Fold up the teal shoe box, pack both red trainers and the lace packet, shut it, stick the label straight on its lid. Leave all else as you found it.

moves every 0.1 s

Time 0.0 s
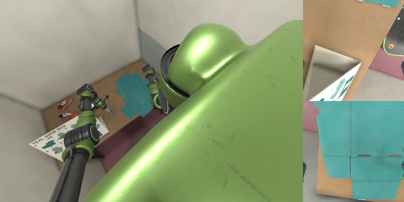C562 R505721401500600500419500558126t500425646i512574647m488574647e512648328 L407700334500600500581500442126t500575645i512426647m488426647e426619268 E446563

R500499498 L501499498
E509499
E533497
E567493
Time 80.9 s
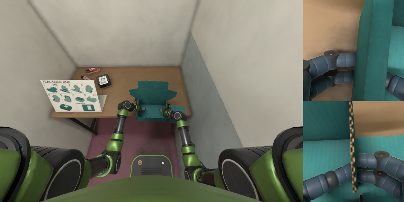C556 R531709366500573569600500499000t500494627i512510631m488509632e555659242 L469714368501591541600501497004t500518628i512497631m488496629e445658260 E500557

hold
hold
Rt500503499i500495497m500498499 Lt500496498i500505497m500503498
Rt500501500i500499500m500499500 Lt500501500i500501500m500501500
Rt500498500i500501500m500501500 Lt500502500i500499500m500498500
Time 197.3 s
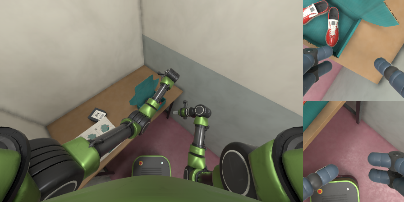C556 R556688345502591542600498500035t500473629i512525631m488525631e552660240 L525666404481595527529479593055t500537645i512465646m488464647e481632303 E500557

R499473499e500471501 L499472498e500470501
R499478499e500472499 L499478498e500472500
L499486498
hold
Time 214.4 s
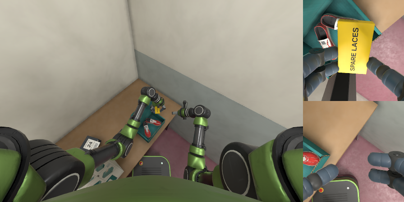C556 R556689345502591542600498500035t500473629i512525631m488525631e552659240 L511690351500600491600500500034t500525645i512473646m488474646e458653279 E500557

hold
hold
hold
L499500499
L498500499
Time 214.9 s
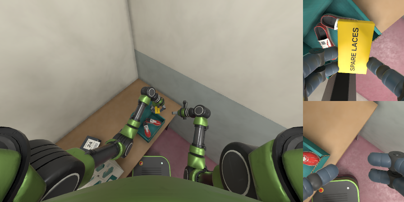C556 R556689345502591542600498500035t500473629i512525631m488525631e552659240 L511690351500600492600500500034t500525645i512473646m488474646e458653279 E500557

hold
hold
L499500499
hold
hold
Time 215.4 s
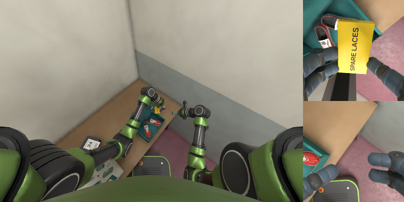C556 R556689345502591542600498500035t500473629i512525631m488525631e552659240 L511690351500600492600500500034t500525645i512473646m488474646e458653279 E500557

B500498502
B499493509
B497485518
B495476528
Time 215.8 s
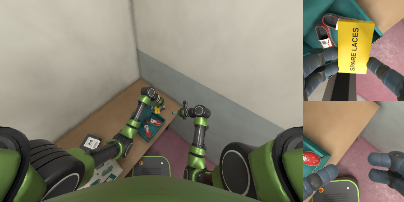C557 R557689345502591542600498500035t500473629i512525631m488525631e552659240 L512690351500600491600500500034t500525645i512473646m488474646e459653279 E500557

B494467537
B493459547
B492452555
B491447561
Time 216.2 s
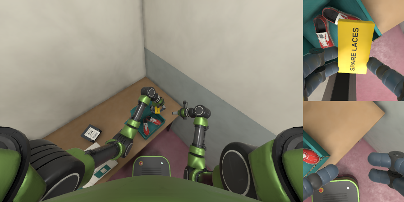C556 R556689345502591542600498500035t500473629i512525631m488525631e550659240 L511690351500600492600500500034t500525645i512473646m488474646e457653281 E500557

B491442567
B491438572
B490434576
B490433578
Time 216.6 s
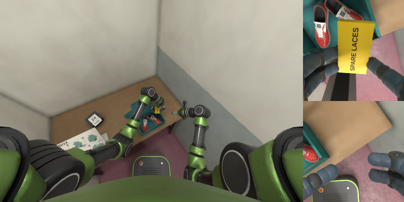C556 R556689345502591542600498500035t500473629i512525631m488525631e549659240 L511690351500600492600500500034t500525645i512473646m488474646e456653281 E500557

B490432579
B491432579
B490433577
B491436574
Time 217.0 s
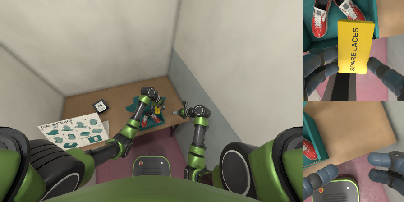C556 R556689346502591542600498500035t500473629i512525631m488525631e549659241 L511690352500600492600500500034t500525645i512473646m488474646e455653282 E500557

B491440569
B491445564
B491450558
B493457551
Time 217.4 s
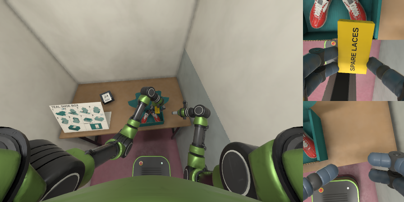C556 R555689346502591542600498500035t500473629i512525631m488525631e549659240 L510690351500600492600500500034t500525645i512473646m488474646e455653281 E500557

B494464542
B495472532
B496480523
B498489513
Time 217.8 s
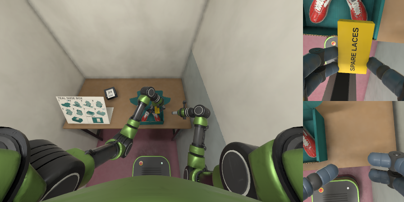C556 R555689346501591542600498500035t500473629i512525631m488525631e550659241 L510690351500600492600500500034t500525645i512473646m488474646e456653279 E500557

hold
hold
hold
hold
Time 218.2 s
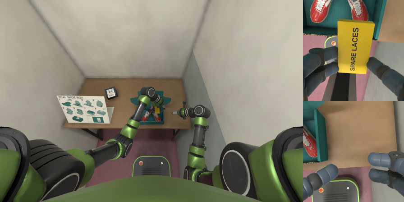C556 R556689345502591542600498500035t500473629i512525631m488525631e552659240 L511690351500600492600500500034t500525645i512473646m488474646e458653279 E500557

hold
hold
hold
hold
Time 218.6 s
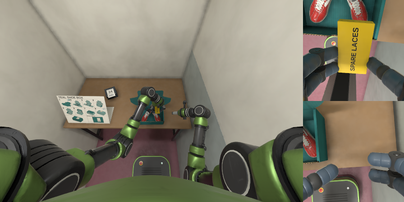C556 R556689345502591542600498500035t500473629i512525631m488525631e551659240 L511690351500600492600500500034t500525645i512473646m488474646e457653279 E500557

hold
hold
R499504499e500505501 L499504499e500504501
R500512499e500512501 L500512499e500512501
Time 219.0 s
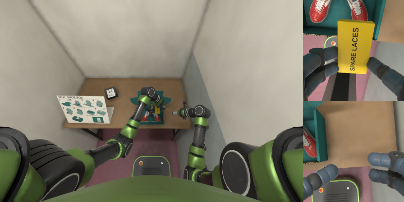C556 R556689345502591542600498500035t500473629i512525631m488525631e552658240 L511690351500600492600500500034t500525645i512473646m488474646e458652279 E500557

R500522499e500521500 L500522499e500520500
R500529499e500526500 L500529499e500526500
R499533499e500528499 L499533499e500529500
R499532499e500529500 L499532499e500529500
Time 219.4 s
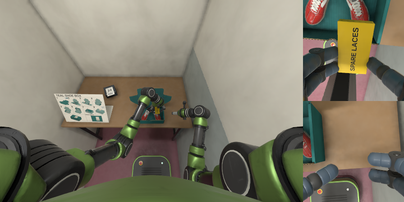C556 R556691345502591542600498500035t500473629i512525631m488525631e552658240 L511692351500600491600500500034t500525645i512473646m488474646e458652279 E500557

R499526499e500529501 L499526499e500529501
R499516498e501524502 L499516499e501523502
hold
hold
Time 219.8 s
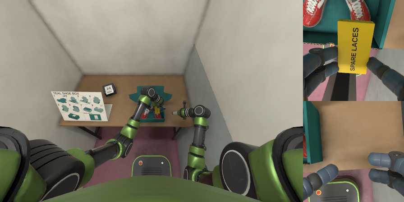C556 R556689345502591542600498500035t500473629i512525631m488525631e552658240 L511690351500600492600500500034t500525645i512473646m488474646e458652279 E500557

R500500499
hold
hold
L488516500
L476531500
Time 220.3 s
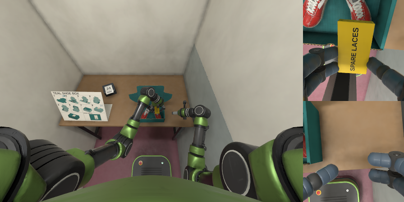C556 R556689345502591542600498500035t500473629i512525631m488525631e552659240 L509692351500600492600500500034t500525645i512473646m488474646e457653279 E500557

L466544501
L465544501
L474533500
hold
